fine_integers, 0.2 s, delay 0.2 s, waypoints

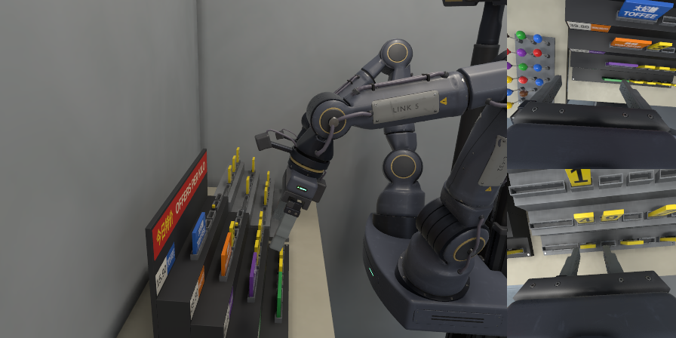R 404 -260 131, 34 0 -94, -1 -100 0, 42. L 424 332 274, 34 0 -94, 0 -100 0, 107. Base. Camera 421 1008 620, 7 -94 -33, -100 -8 2
40371,-25980,13052,-30929,84,-5481,4194,42424,33245,27382,30944,-69,5399,10697,0,0,0

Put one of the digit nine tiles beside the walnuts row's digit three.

39777,-31169,11996,-30917,20,-5459,4194,42419,33326,27356,30952,-7,5358,10697,-12,-16,2
